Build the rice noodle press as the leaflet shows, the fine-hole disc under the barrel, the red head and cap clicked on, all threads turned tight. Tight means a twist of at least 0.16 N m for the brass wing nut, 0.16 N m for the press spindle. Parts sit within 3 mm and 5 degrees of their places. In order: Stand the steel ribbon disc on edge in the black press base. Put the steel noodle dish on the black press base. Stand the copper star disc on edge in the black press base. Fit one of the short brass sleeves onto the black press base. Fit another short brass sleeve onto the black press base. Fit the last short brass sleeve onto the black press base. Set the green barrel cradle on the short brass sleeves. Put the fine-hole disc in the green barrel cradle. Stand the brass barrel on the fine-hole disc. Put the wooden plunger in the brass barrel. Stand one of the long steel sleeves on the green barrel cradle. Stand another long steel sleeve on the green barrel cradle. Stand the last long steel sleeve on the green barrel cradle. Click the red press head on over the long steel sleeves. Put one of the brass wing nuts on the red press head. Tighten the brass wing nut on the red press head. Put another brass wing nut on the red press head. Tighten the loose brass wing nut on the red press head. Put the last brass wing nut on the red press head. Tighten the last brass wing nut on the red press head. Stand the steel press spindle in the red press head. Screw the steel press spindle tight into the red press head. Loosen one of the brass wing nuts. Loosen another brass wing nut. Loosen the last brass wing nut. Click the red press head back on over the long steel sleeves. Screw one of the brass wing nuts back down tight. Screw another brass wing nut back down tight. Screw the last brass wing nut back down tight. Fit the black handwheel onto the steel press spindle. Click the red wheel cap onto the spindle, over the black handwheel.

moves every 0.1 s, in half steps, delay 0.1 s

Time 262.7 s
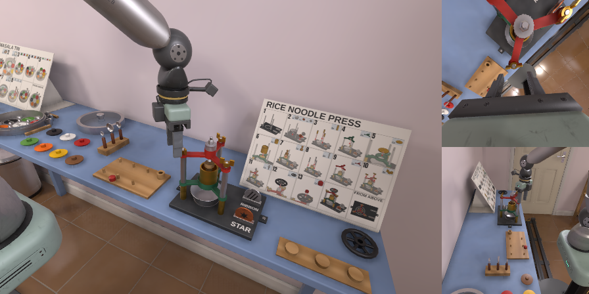C530 R478575369500600500542500409050e411468332

R500500500500500500460
R500500500500500500460
R500500500500500500460
hold
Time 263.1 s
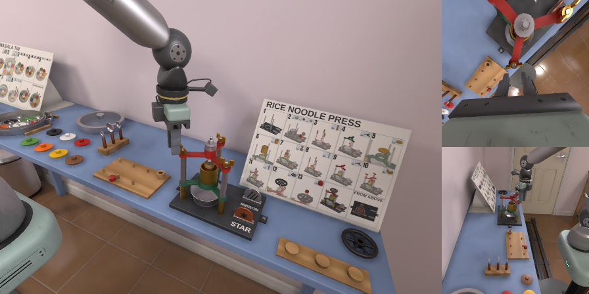C530 R477576369500600500542500409011e411468332

hold
hold
R520500486
R538500476
R547500491
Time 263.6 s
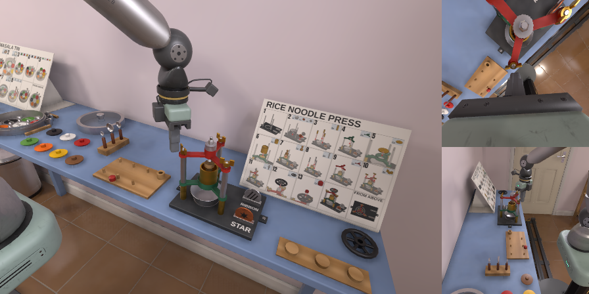C530 R479576368500600500542500409000e412468332

R547498515
R534500537
R513500548
R484498546
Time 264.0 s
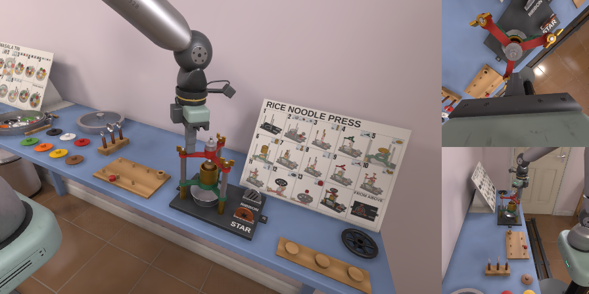C530 R488575369499600500542500409000e419470335

R466498538
R452500513
R452500487
R464500467
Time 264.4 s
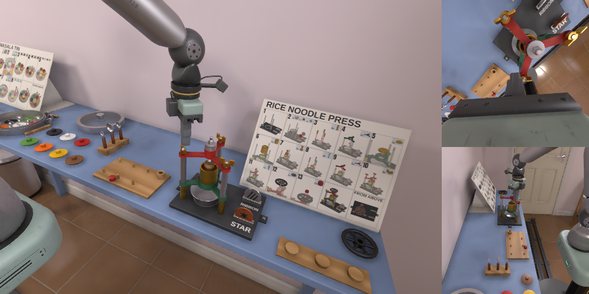C530 R482575376500600500542500409000e416470336

R482500452
R513500452
R534500460
R549500485
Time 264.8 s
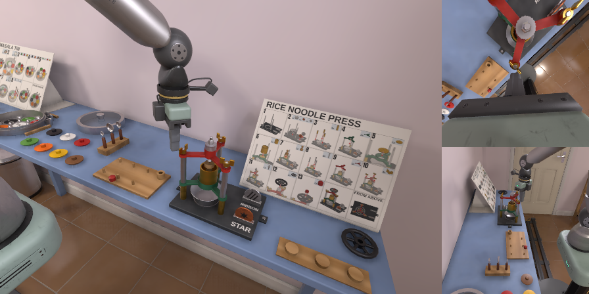C530 R479575368500600500543500410000e412468332

R549500511
R536500533
R518500548
R490498548
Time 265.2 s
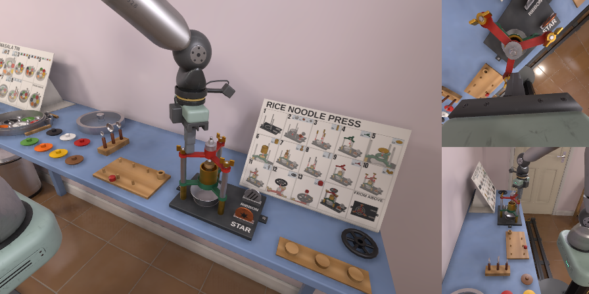C530 R488575369499600500542500409000e418470335

R469498540
R452500518
R449500492
R461500467
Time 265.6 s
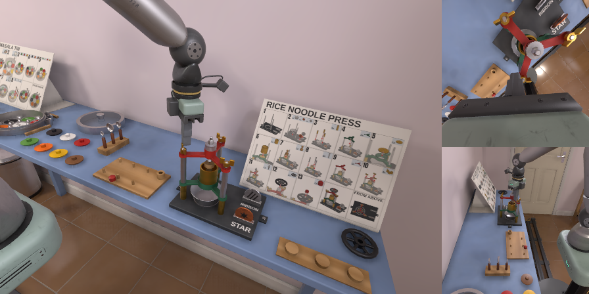C530 R483575377500600500542500409000e416470337

R481500454
R510500452
R532498459
R547498480
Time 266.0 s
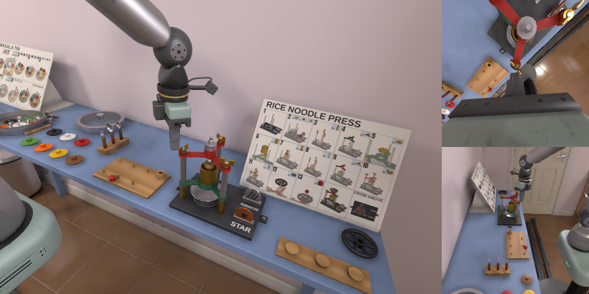C530 R478575369500600500543500410000e411468333

R550500507
R539500533
R520500547
R492500549
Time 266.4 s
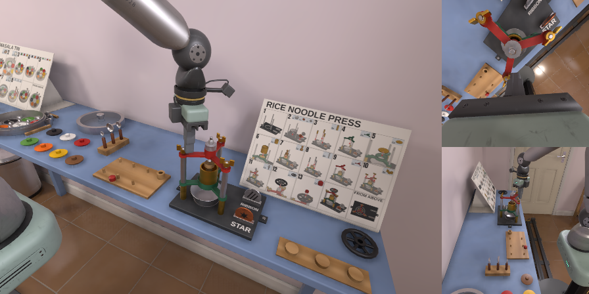C530 R488575369499600500542500409000e418470335

R471500541
R454500521
R449500495
R460498469
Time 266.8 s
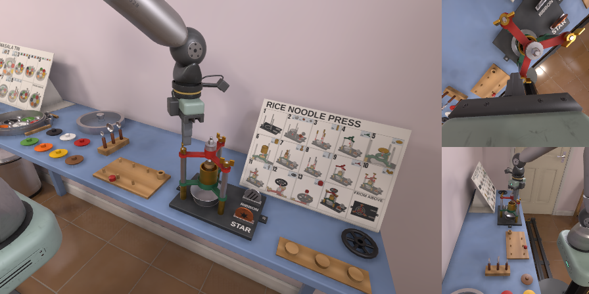C530 R483575377500600500542500409000e416470337

R479498454
R507500450
R529500457
R546500479
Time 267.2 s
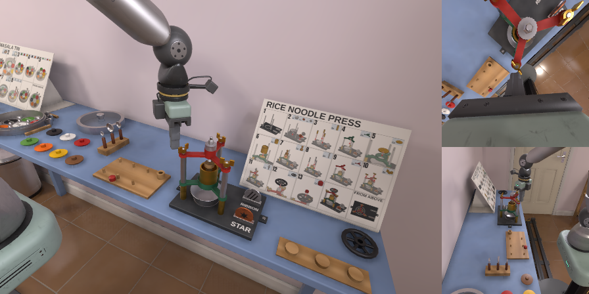C530 R478575369500600500543500410000e411468333

R551500505
R542500528
R528500538
R513498510
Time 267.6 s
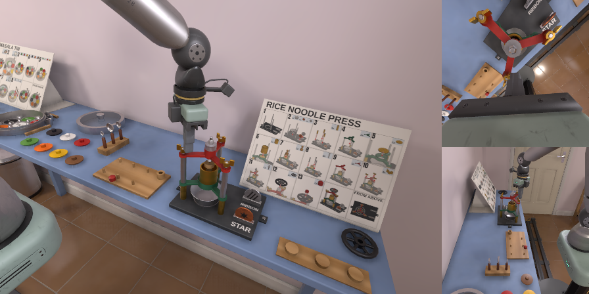C530 R488574368499600500542500409000e418470335

R508496475
R503498472
R501500491
R500500500
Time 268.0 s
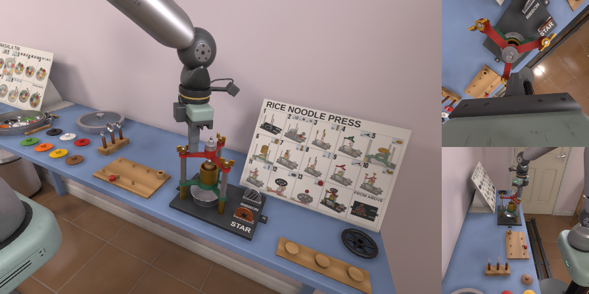C530 R490574367500600500542500409000e418470335

hold
R500496500
R500476500
R503458502
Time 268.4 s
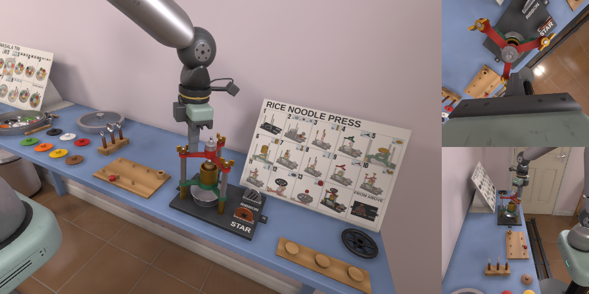C530 R490573367500600500542500409000e418470335

R519460511
R538480523500500500540
R550516530500500500540
R547546531500500500538e560526525
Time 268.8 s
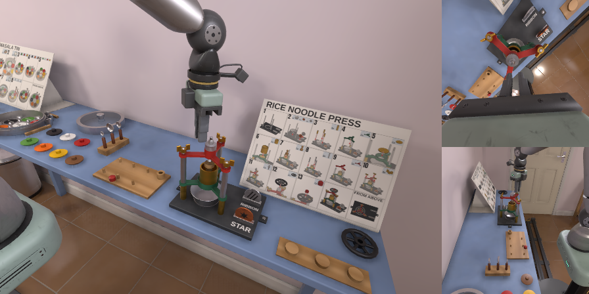C530 R495567370500600500542500409028e419470336

R528556519
R509550505
R500530500
R500512500
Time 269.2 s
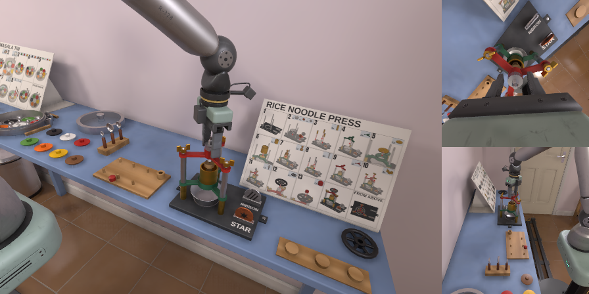C530 R500578374500600500542500409051e429475340

hold
hold
hold
R500500500500500500460
R500500500500500500460
